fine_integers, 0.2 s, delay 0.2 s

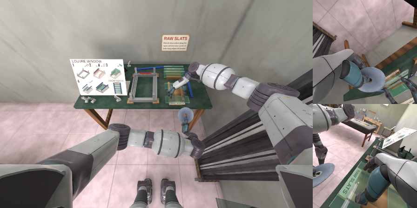R 685 -173 49, -20 0 -98, -11 99 2, 89, tips 24 1 153, 33 111 155, 10 111 152. L 489 -229 -3, 99 -11 11, -12 -1 99, 0, tips 24 -49 152, 34 -66 155, 9 -67 155. Base. Head 0 54. Camera 112 1 726, 58 0 -81, 0 -100 0
68465,-17309,4875,1696,-29365,-173,8948,2404,118,15260,3348,11130,15473,1007,11081,15240,48906,-22898,-270,11858,10380,11946,0,2420,-4859,15213,3441,-6621,15509,856,-6689,15504,0,0,0,16,9507

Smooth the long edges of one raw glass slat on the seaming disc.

68034,-17612,2279,1709,-29131,-379,8630,2134,562,15362,3344,11154,15471,935,11175,15449,49718,-21509,-115,14595,11827,10212,0,2406,-7769,13809,3101,-5140,14902,760,-5591,14906,-7,22,1,16,9505
